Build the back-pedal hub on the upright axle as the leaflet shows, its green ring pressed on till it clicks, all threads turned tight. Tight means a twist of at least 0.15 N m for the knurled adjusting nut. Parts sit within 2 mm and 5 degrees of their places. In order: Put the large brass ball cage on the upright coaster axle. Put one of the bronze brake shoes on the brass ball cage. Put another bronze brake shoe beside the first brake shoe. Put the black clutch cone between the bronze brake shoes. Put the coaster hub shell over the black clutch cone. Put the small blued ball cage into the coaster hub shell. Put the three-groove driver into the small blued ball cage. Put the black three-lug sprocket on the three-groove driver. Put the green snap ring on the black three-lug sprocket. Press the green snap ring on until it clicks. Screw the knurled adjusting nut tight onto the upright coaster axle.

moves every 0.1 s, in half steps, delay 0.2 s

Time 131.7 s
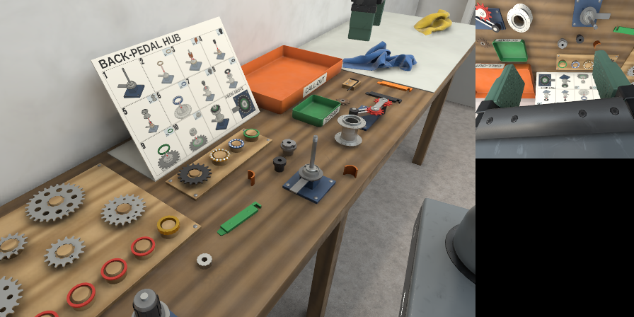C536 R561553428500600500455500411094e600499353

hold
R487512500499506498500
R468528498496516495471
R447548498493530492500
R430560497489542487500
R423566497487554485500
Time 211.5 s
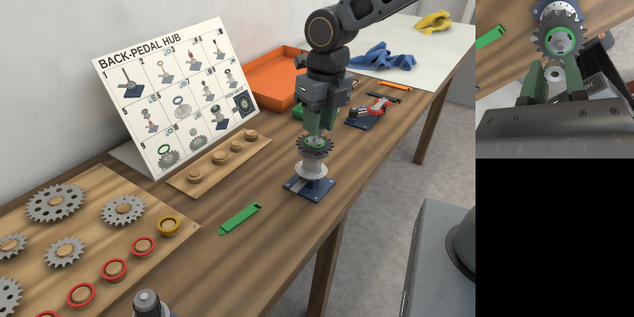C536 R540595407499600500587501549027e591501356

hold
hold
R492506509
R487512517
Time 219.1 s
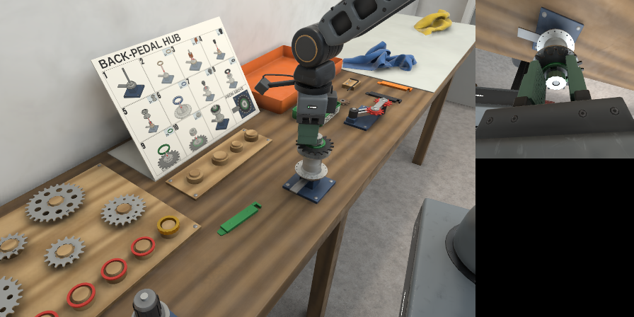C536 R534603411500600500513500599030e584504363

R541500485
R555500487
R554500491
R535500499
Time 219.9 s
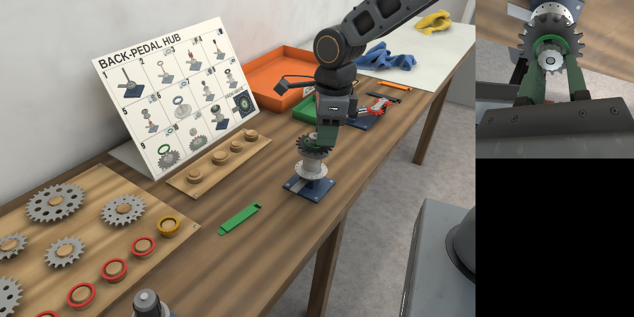C536 R544603410500600500513500599031e590502360

R448500508
R465500501
R489500493
R518500486
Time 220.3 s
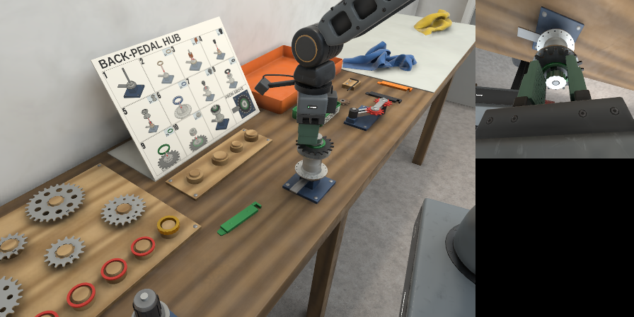C536 R534603411500600500513500599030e584504363

R539500485
R553500487
R554500491
R537500498
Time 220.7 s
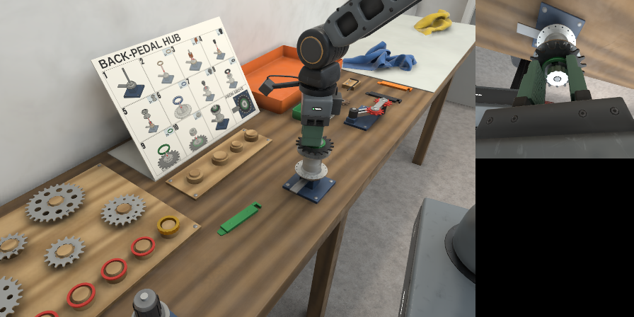C536 R538603410500600501513499599031e586503362

R513500508
R482500514
R459500515
R445500513
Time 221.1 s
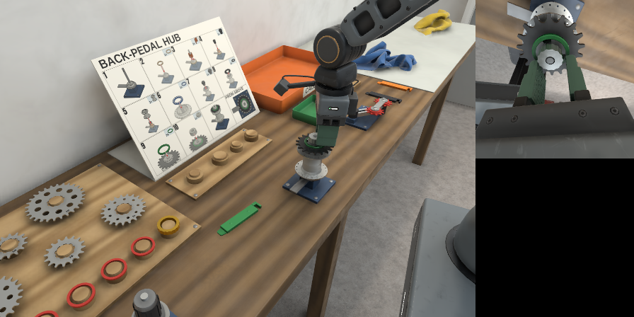C536 R545603410500600500513500599030e590502360

R446500509
R465500501
R487500494
R518500486
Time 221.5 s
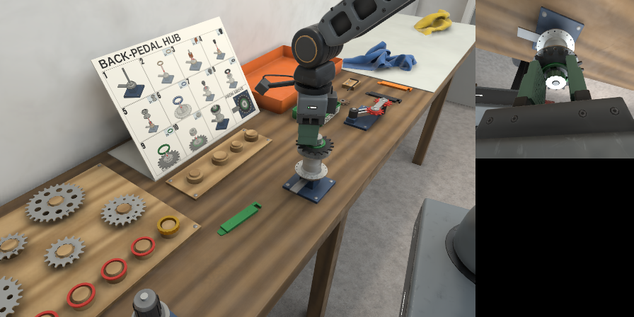C536 R535603411500600500513500599031e584504363

R541500485
R555500489
R554500491
R534500500
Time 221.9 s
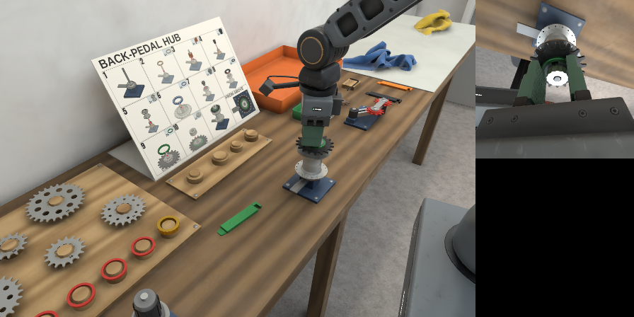C536 R539603410500600501513500599031e586503362

R511500507
R482500514
R461500515
R447500513
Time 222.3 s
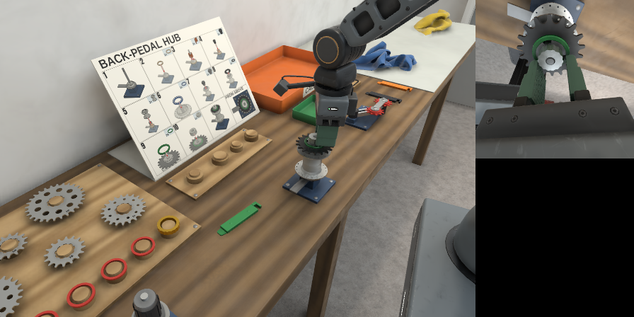C536 R544604410500600500513500599031e589502360

R446500509
R465500501
R487500494
R518500486
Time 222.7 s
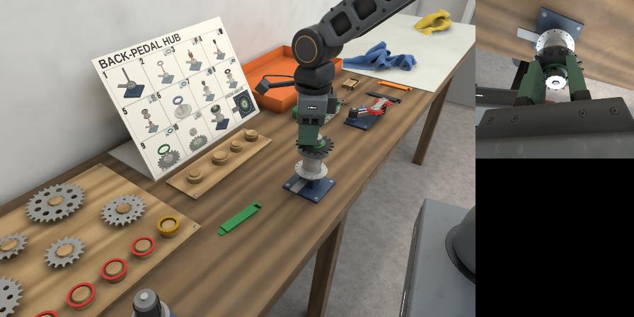C536 R534604411500600500513500599030e584504363

R539500485
R555500487
R554500491
R535500499
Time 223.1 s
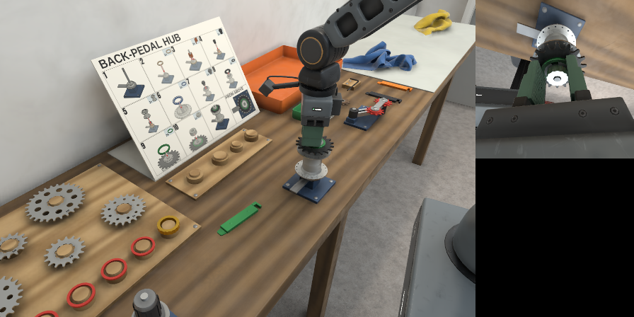C536 R539604410500600501513500599031e586503362

R513500508
R482500514
R458500514
R445500513
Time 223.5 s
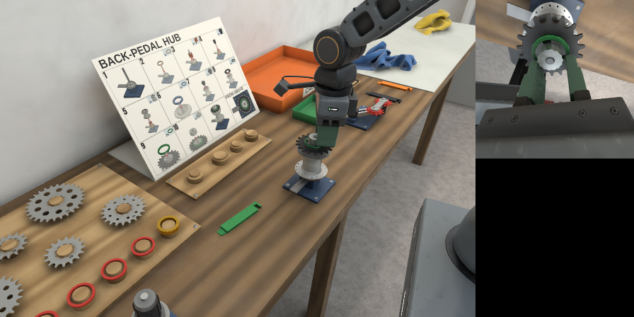C536 R544604410500600500513500599031e589502360

R448500508
R465500501
R487500494
R518500486
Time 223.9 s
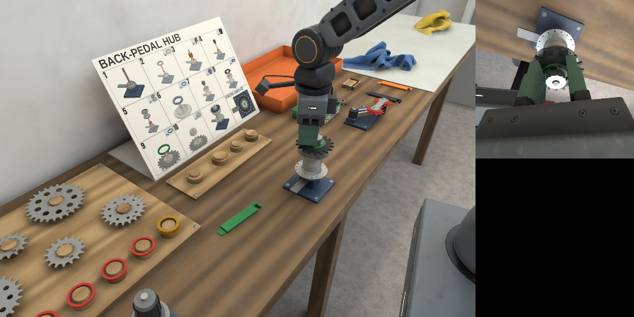C536 R534604411500600500513500599030e584504363

R541500485
R555500487
R554500491
R535500499
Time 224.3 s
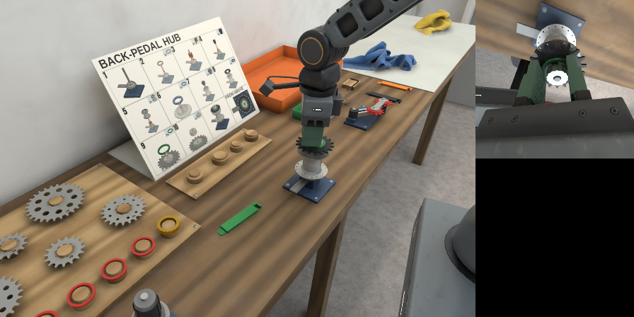C536 R539604410500600501513499599031e586503362

R513500506
R482500508
R461502504
R467502502
